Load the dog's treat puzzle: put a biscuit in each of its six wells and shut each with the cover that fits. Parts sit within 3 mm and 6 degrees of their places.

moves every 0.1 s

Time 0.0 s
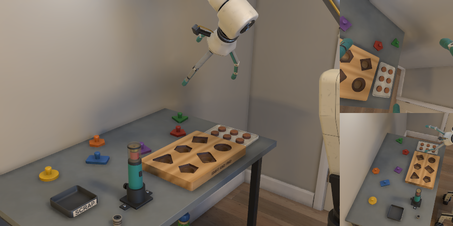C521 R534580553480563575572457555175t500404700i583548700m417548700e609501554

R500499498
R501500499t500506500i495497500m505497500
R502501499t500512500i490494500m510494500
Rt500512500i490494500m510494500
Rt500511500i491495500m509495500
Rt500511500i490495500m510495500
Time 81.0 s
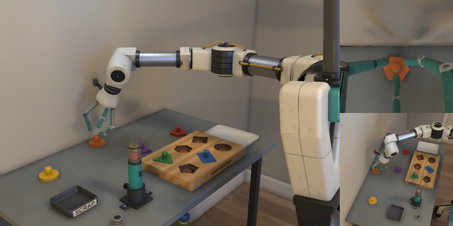C521 R436650583463587532589524538032t500478699i519511700m480511699e552578566

R500520499
R500518499
R501515499
R501509499
hold
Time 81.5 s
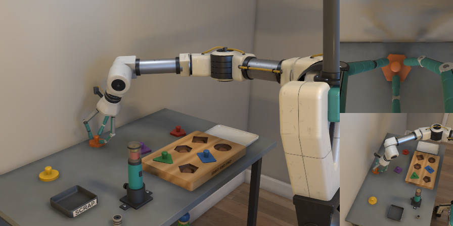C521 R435657584463587532589525538032t500478699i519511700m481511699e552582565

R500500499
hold
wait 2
Rt500504501i495497500m504498501
hold
Rt500504500i495497500m504498500
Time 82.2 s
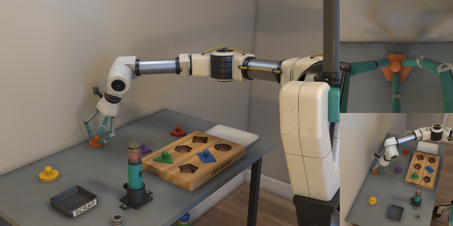C521 R435657584463587532589525538024t500481700i515509700m484509700e552582565

Rt500506500i495497500m505497500
R501498498t500506500i495497500m505497500
Rt500501500i499499500m505497500
Rt500503499i496497499m503498499
Rt500508497i491494496m508496496
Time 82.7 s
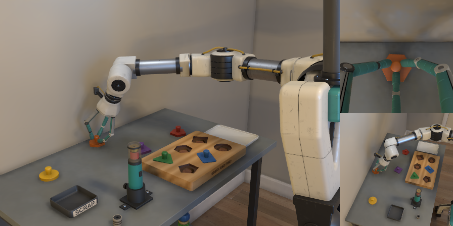C521 R435657584463587532589525538017t500484700i513508701m488507700e552582565

Rt500511497i487493495m510494496
Rt500510497i488493495m510494496
R501492499500499501500
R503480498
R512469495500497500500
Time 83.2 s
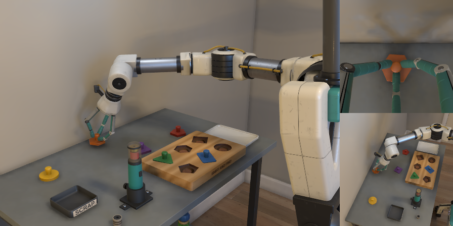C521 R436654584462587531589525538016t500485700i512508700m488507700e553582566

R527462489500495500500
R543467485500493500500
R556475482500492500500
R562486480500491499500t500510497i487491495m512493495
R564493478500491499500t500511496i486490494m514492494e556493529
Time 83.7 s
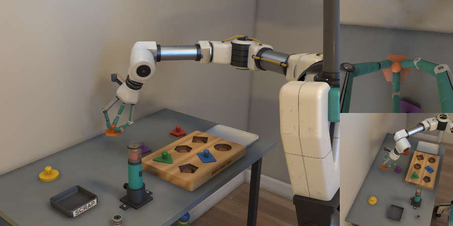C521 R455643577458587528584525548015t500485700i512508700m488507699e570575578

R565497478500491499500t500512496i485489494
R565499477500490499500
R565499477499490499500
R565499478499490499500
R565499478499490499500
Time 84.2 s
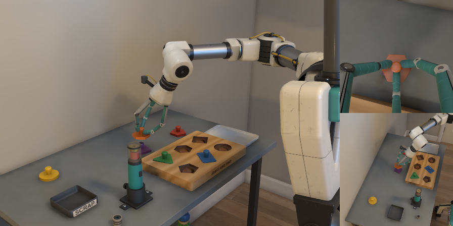C521 R482642568455586522577525559015t500486699i512507700m489507699e594574587

R565499478500490499500
R564499478500491499500e559499506
R563499478500491499500e559498503
R559500479499492499500
R552502481499493499500
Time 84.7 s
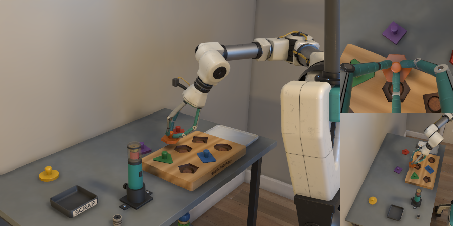C521 R508643560452587516568525569015t500486699i512507700m489507699e619574590

R541506485499495499500
R527510490500497499500t500510497i487491495m511492496
R514510494500498499500t500508498i489492496m509494497
R505507496i489492495
Rm510494496
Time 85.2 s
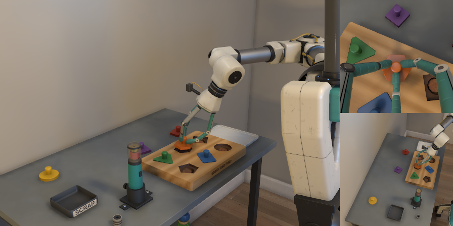C521 R517646556452587513566525571016t500485700i512507700m488507700e629575589

hold
hold
R500499499
R500501499500501500500
R499503500500502500500
R499504499
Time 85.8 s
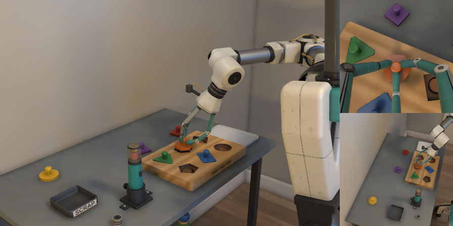C521 R517647557453587514567525570015t500485700i512507700m488507700e629576589

R499505499
R500505499
R500505499
R500504499
R500504498
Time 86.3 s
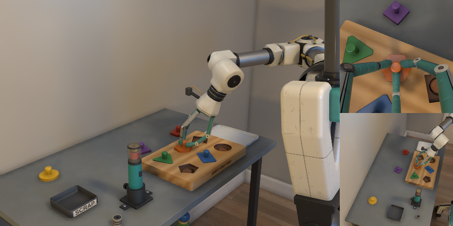C521 R517650557453587514567525570015t500485700i512507700m488507700e628577589

R500505498t500509497i490492496
R500505498
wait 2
Rt500510497i488491495m510493496
Rt500511496i487490494m512492495
Rt500512496i485490494m513492495
hold
Rt500506498i493495497m506496497
Rt500500501i500500501m500500501
Rt500499500i501500500m499501500
Rt500499500i501501500m499501500
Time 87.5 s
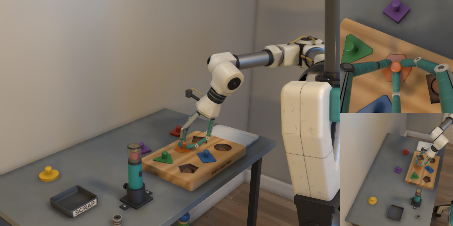C521 R517651557453587514567525570019t500483700i514508700m488507699e628577589

Rt500498499i501501499m498501499
Rt500497500i502501500m497501500
Rt500494500i506503500m494504500
Rt500496500i505503500
Rm495503501
Rm495503502
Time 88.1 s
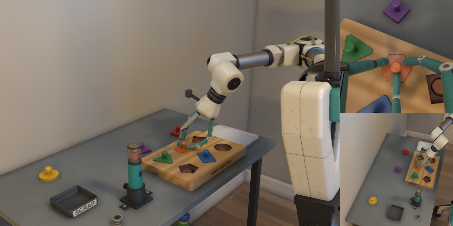C521 R517651557453587514567525570030t500477700i519511700m484510698e628577589

R502491498m494503502
R505475497
R499465499m495503501e505486500
R486464503m500500499
R468475509500499499500m502499499
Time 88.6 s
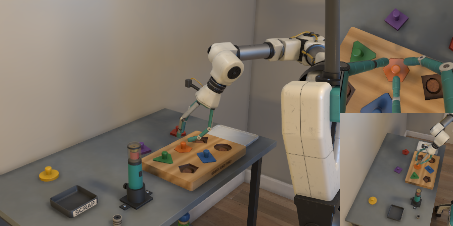C521 R515641557453587514567525570034t500477700i520511700m479512700e628574589

R454486513500498499500
R446494516500498499500
R442497517500498499500
R442499517500498499500e454500498
R443500516500498499500
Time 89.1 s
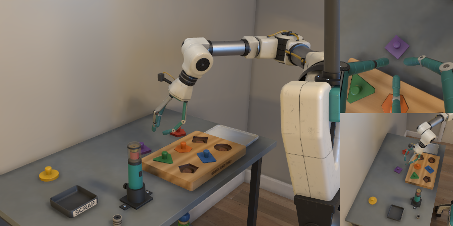C521 R493640564455588512565524572033t500477700i520511700m480512699e609573590

R451504514
R461511511500499500500
R475517508
R487518504
R496514500
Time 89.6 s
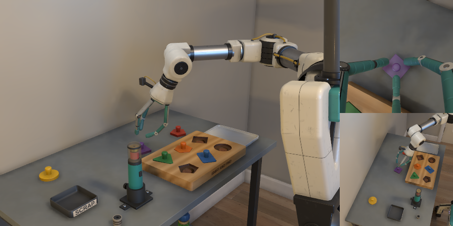C521 R479645568455589511564523573033t500477700i520511700m480512699e597575588

hold
hold
hold
hold
R500506499
R500514499
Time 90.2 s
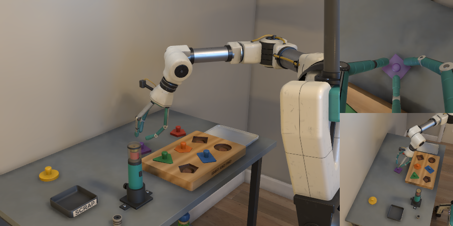C521 R479647568455589511564524573033t500477700i520511700m480512699e597576588

R500520499
R500521498
R500518498
R500515498
R500510499
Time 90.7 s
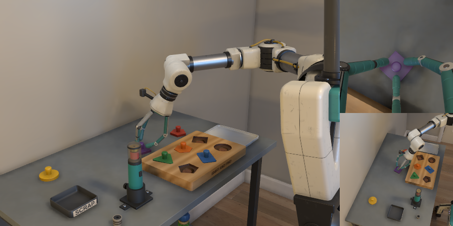C521 R479655568455589511564523573033t500477700i520511700m480512699e596580588

hold
R500500498
hold
hold
Rt500505500i495497500m504498500
hold
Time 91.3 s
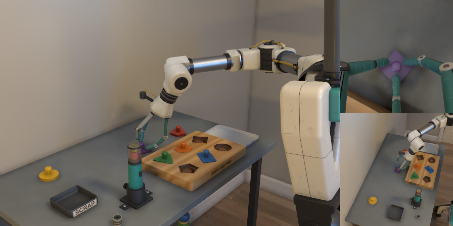C521 R479657568455589511564524573030t500479700i519511700m481511699e596581588

Rt500505500i495497500m504498500
Rt500505500i495497500m504498500
Rt500505500i495497500m504498500
Rt500501500i499499500m504498501
Rm504497500
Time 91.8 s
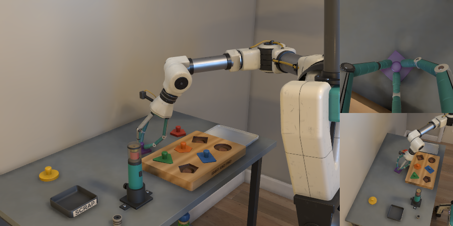C521 R479657568455589511564524573018t500484700i514508701m487508700e596581588

Rt500503499i497498498m501499499
Rt500508498i491495497m505497498
Rt500511496i487493495m509495496
R501492499t500509497i488492496
R502481499500502500500m510494496
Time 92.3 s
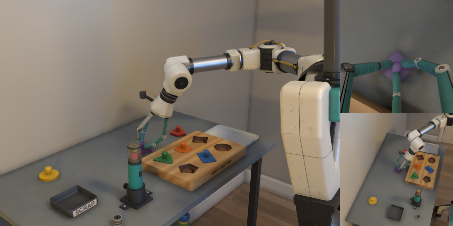C521 R479656568455589511564524573016t500486699i512508700m488508699e596581588

R510470499500507500500i489491496e507484502
R524464500500513500500
R539468501500517499500
R549475503500520499500
R553485504500522499500t500509497i487491495m511494496
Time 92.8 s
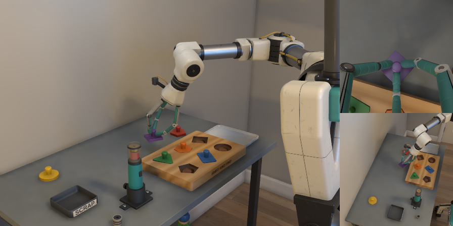C521 R492644570458589520578524558016t500486699i512508700m488507699e603574589

R553492504501522499500t500510497i486490494m512493495
R553496503500522499500t500511497i485489494m513492495
R553498503500522499500
R554499504500522499500
R555499504500522499500t500512496m513493495
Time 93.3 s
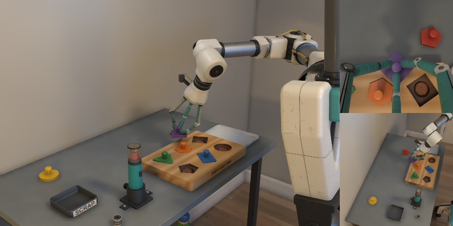C521 R515643573467589532592524530015t500486699i512508700m489507699e617573590

R552500504500520499500
R547502503500517499500t500510497i487490495m511494496e532499498
R536505502500512499500t500509497i489491495m510495496e524500497
R524509501501508499500t500508498i490491496m509495497e515501498
R512510500500505499500i489491496
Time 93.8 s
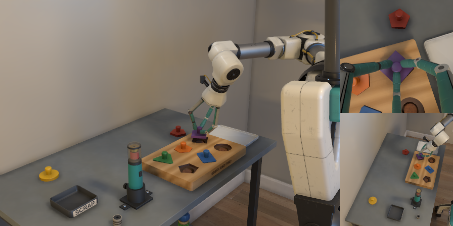C521 R532645575474589539597523511016t500486700i513507700m489507699e629572589

R505507499
hold
hold
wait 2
R499501499501501500500
R498503499501502500500
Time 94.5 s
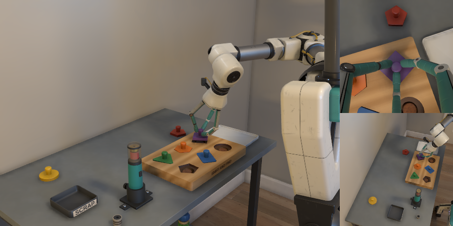C521 R533647575475589539597523509016t500485700i513507700m489507699e629573589

R498504499
R499504499
R500504499
R500505499
R500505499
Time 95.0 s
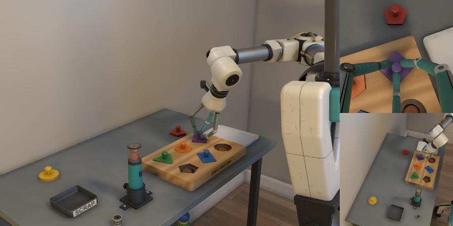C521 R533649576476589540597523508016t500485700i513507700m489507699e627574590

R500505499
R500504498
R500504498
hold
R500502499
Rt500510497i488491495m510494496
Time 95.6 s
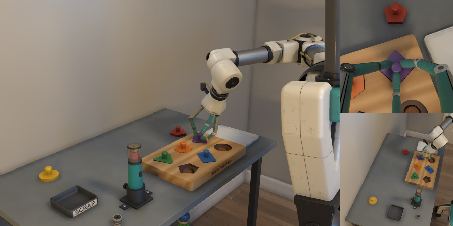C521 R533651575476588540597523508016t500485700i513507700m489507699e627575590

Rt500511496i486490494m511494495
Rt500512496i485489494m513493495
hold
R500499499500500500500
hold
hold
hold
R500499499
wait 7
Rt500510497i488491495m510494496
Rt500504499i495497499m504498499
Rt500499500i501500500m499500500
Rt500499500i501500500m499501500
R500499499t500498500i502501500m499501500
Rt500498500i502501500m498501500
Rt500495500i505503500m496502500
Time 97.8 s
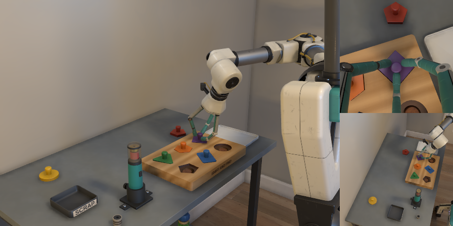C521 R533651576476589540597523508022t500482700i515509700m486509699e627575590

Rt500495500i505503499m495503500
Rm496502500
hold
R500497498
R502485496m499500500
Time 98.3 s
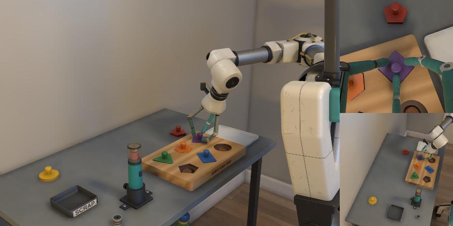C521 R533651575476589540597523508032t500478700i520511699m482511699e627575590

R502471495
R496465506500498500500
R487469522499496500500
R476480540499493500500
R470490550499492500500
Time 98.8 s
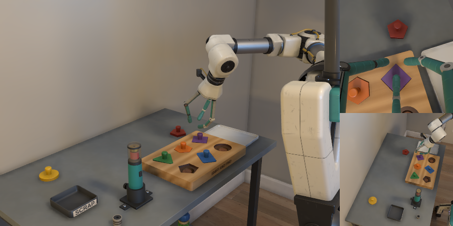C521 R528640583474589537597523512032t500478700i520512699m481511699e629572589

R467497555500491500500e496500500
R466500556500491500500
R470506550501491500500
R476512541501493500500
R484517527501495501500
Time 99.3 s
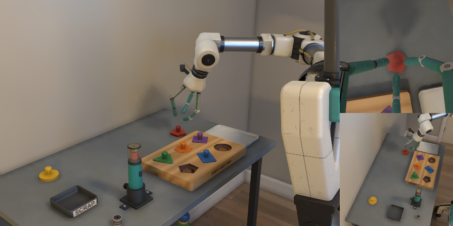C521 R515642604471590534595522524032t500478700i520512699m481511699e625572590

R491518514500497501500
R497513505500498501500
hold
hold
hold
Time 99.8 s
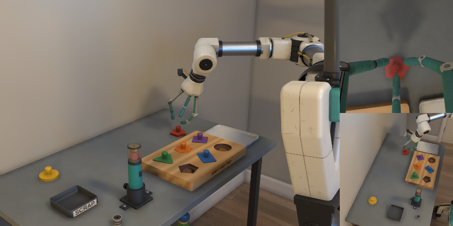C521 R513647607469589533594523526032t500478700i520512699m481511699e624575590

R500506498
R500513498
R500519498
R500520498
R500518498
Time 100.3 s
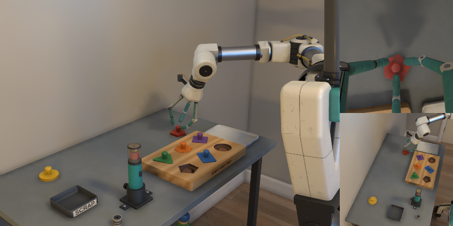C521 R513653606469589533594523526032t500478700i520512699m481511699e624577590

R500515498
R500510499501500500500
hold
R500500498
hold
hold
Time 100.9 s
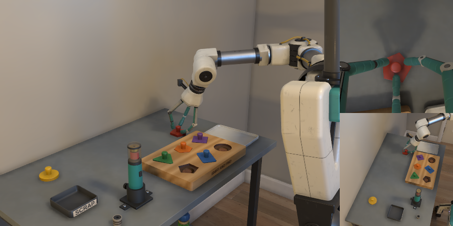C521 R513657606470589533594522526032t500478700i520512699m481511699e624578590

hold
Rt500505500i496498500m504498500
hold
Rt500505500i496498500
Rt500505500i496498500m503498500
Rt500505500i496498500m503498500
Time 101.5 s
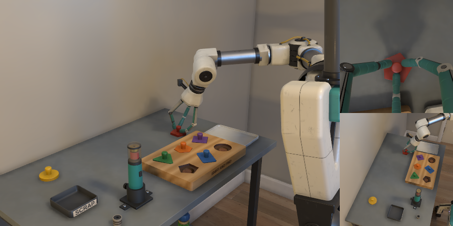C521 R513657606469589533594522526019t500485700i514509699m486508699e624578590

Rt500505500i496498500m503498500
Rt500502499i499499499m501499499
Rt500506498i494496498m506496498
Rt500510496i488493495m512493495
Rt500511496i486491495m514492495
R500492498500499500500
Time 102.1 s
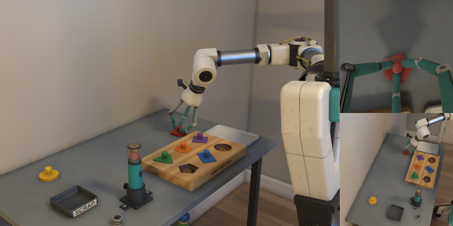C521 R513657606470589533594522526016t500488699i513508699m487508699e624578590

R501480497500498500500
R501467488500496500500e507488500
R503459473500494500500
R504461457500491500500
R505470444500489500500
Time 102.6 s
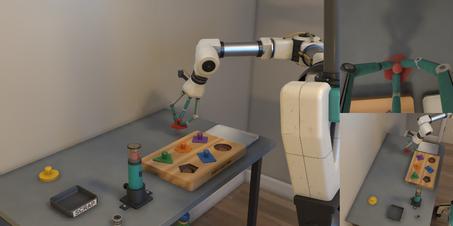C521 R514645599467589531592523532015t500488699i513508699m487508699e626574590

R505480437500488500500
R506489433500487499500
R506494432500487499500
R506497432500487499500e493497501
R506499432499486500500e490497500
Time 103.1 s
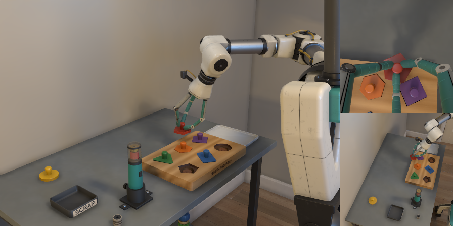C521 R516640572462589525585522549015t500488699i513508699m487508699e624572590

R506499432499486500500
R506500432499486500500
R506499432500487500500
R506499432500487500500
R506499433500488499500e464497499
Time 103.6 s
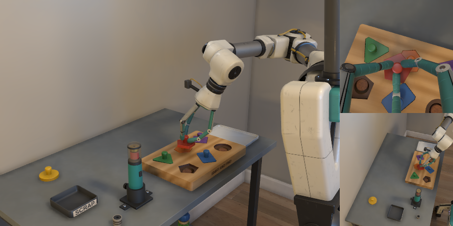C521 R518640544458589517573522564015t500488699i513508699m487508699e614571590

R505502438499489499500e463498497
R505507446499491499500e465500496
R504513459499493500500
R503517474500495500500
R501515486500497500500
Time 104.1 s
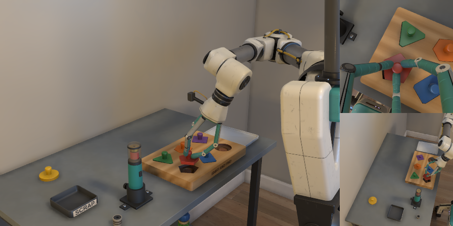C521 R520644523456589511565522573015t500488699i513508699m487508699e599572588

hold
R500503497t500509497m514494495
hold
hold
hold
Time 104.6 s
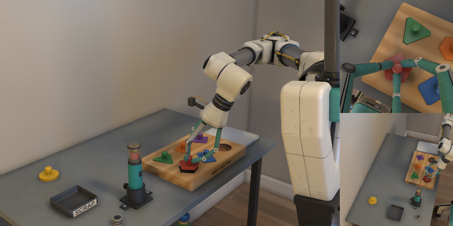C521 R520646521456589511564522574015t500488699i513508699m488508699e598573588

R499501499500499500500
R499503498i486492494m513493495
R499505498
R499505498
R500505499
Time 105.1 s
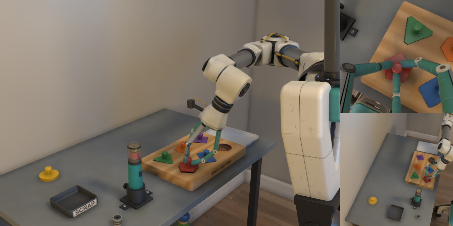C521 R519648521456589510563522574015t500488699i513508699m487508699e598574588

R500505499
R500505499
R500505498
R500505499
R500506499
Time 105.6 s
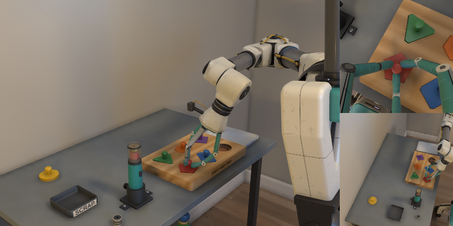C521 R519650521456589510563523574015t500488699i512508698m487508699e598576588

Ri487493496m514493495
hold
R500499499
R500499499
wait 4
Rt500508497i489494496m511495496
Rt500503499i496498499m504498499
Rt500499500i501500500m499500500
Rt500499500i501501500m499501500
Rt500498500i501501500m499501500
